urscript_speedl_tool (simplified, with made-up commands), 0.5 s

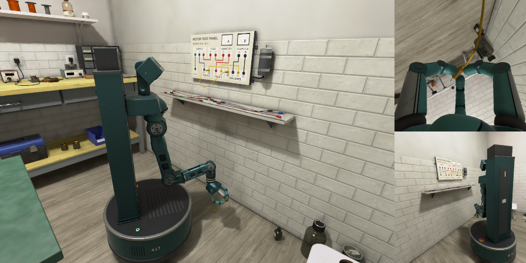R 188 871 1008, 66 66 -36, 72 -69 5, 14, tips 0 -16 136, 13 8 135, -13 8 136. Base. Camera 1133, 0 37 93, 100 -1 0

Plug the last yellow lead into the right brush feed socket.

speedl(in_tool([-0.044, 0.206, -0.151, -0.64, -0.13, -0.77]), a=5)
rq_move(255)
set_thumb([0.000, 0.000, 0.000])
set_index([0.000, 0.000, 0.000])
set_middle([0.001, 0.000, -0.002])
set_base([0.000, 0.000, 0.000])
